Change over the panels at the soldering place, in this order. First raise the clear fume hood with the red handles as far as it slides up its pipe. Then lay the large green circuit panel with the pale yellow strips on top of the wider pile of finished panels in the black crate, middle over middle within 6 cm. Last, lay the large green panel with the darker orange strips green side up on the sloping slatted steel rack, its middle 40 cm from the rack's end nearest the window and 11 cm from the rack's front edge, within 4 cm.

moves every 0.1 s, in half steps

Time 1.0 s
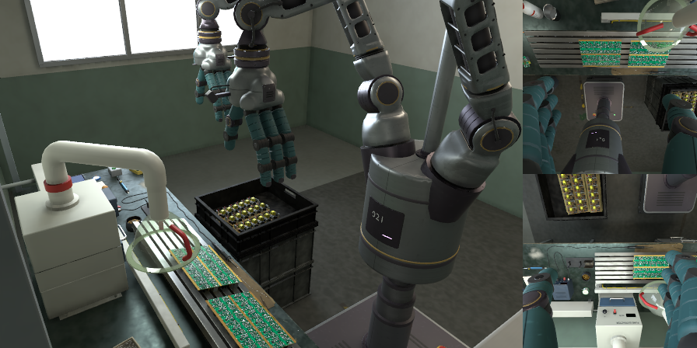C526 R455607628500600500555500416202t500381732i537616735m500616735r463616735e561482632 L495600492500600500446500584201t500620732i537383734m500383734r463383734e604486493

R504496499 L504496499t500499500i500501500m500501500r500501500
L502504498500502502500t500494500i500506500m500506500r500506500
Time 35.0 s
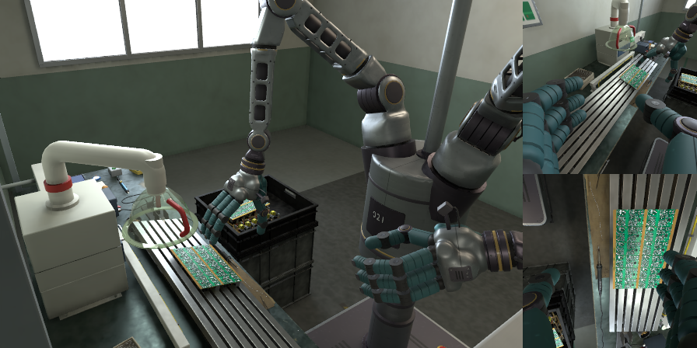C526 R480702557477596485420472447198t500386732i537612735m500612734r463612735e516511591 L565641439412534534536500593099t500565732i537438734m500437734r463438734e643503435

R513492508
hold
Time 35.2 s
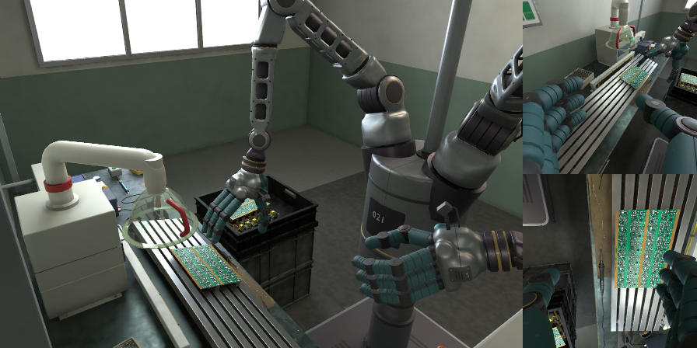C526 R481702557478596485420473447198t500386732i537612735m500612734r463612735e517510592 L565641439412534534536500593099t500565732i537438734m500437734r463438734e643503435

R502498502
hold
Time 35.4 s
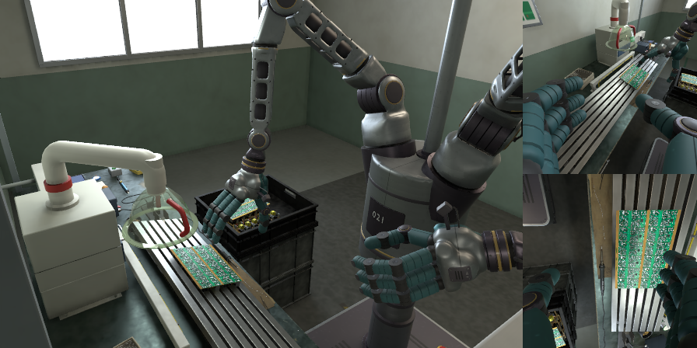C526 R481702557478596486420474447198t500386732i537612735m500612734r463612735e517510592 L564641439412534534536500593099t500565732i537438734m500437734r463438734e643503435

hold
hold
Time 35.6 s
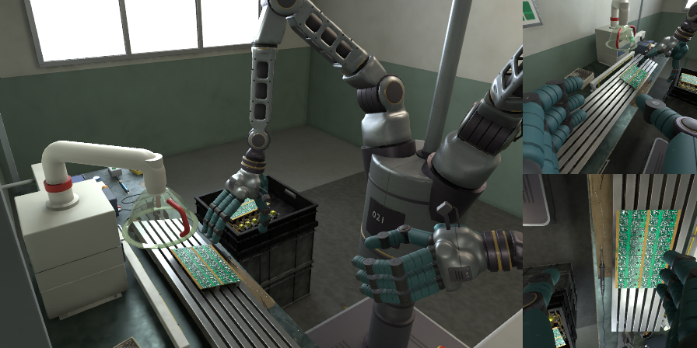C526 R481702558478597486420474447198t500386732i537612735m500612734r463612735e517510591 L565641439412534534536500593099t500565732i537438734m500437734r463438734e643503435

hold
R502498502
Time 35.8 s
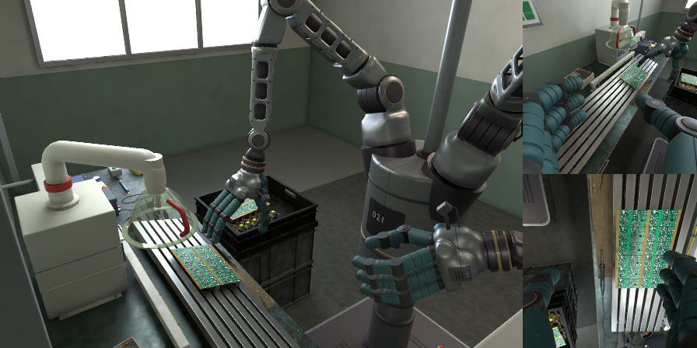C526 R481702558478597486420474447198t500386732i537612735m500612734r463612735e517510591 L565641439412534534536500593099t500565732i537438734m500437734r463438734e643503435

hold
hold
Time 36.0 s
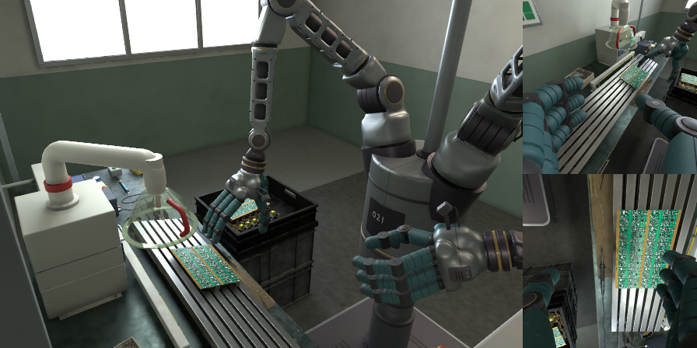C526 R481702558478597486420474447198t500386732i537612735m500612734r463612735e517510591 L565641439412534534536500593099t500565732i537438734m500437734r463438734e643503435

hold
hold
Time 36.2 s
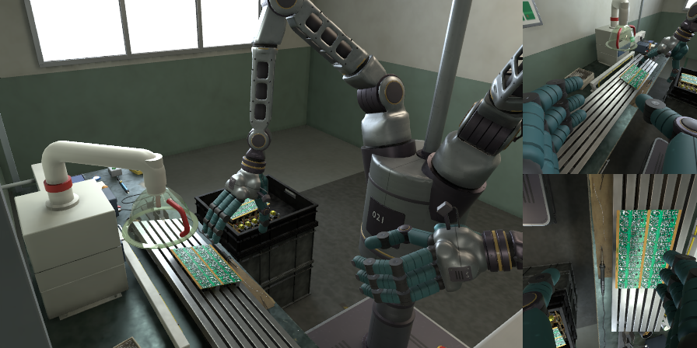C526 R481702558478597486420474447198t500386732i537612735m500612734r463612735e517510591 L565641439412534534536500593099t500565732i537438734m500437734r463438734e643503435

done
